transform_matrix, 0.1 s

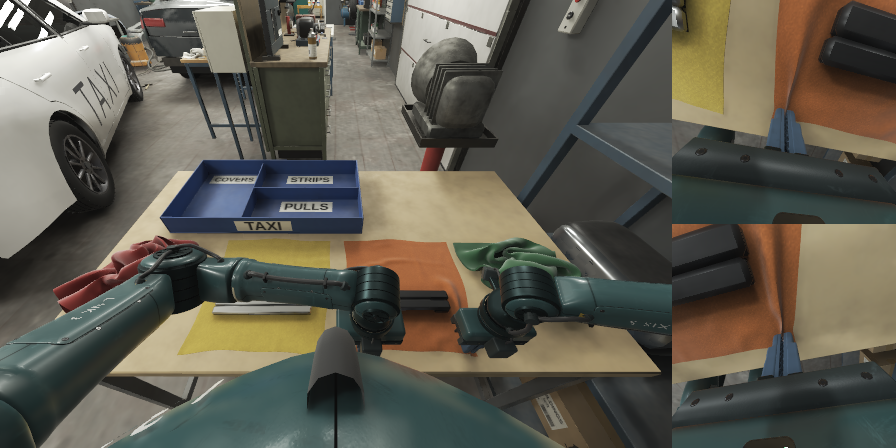R 281 -266 13, 0 0 -100, 0 -100 0, 2. L 281 -56 13, 0 0 -100, 0 -100 0, 2. Base. Head 0 45. Camera 110 0 528, 71 0 -71, 0 -100 0
right matrix: 1.000 0.000 0.003 0.281 0.000 -1.000 -0.004 -0.266 0.003 0.004 -1.000 0.013; gripper: 0.002
left matrix: 1.000 0.003 0.004 0.281 0.003 -1.000 0.005 -0.056 0.004 -0.005 -1.000 0.013; gripper: 0.002
base: 0.000 0.000 0.000
head: -0.001 0.785

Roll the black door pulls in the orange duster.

right matrix: 1.000 -0.001 -0.001 0.280 -0.001 -1.000 -0.001 -0.266 -0.001 0.001 -1.000 0.010; gripper: 0.005
left matrix: 1.000 0.003 0.002 0.281 0.003 -1.000 0.005 -0.057 0.002 -0.005 -1.000 0.011; gripper: 0.005
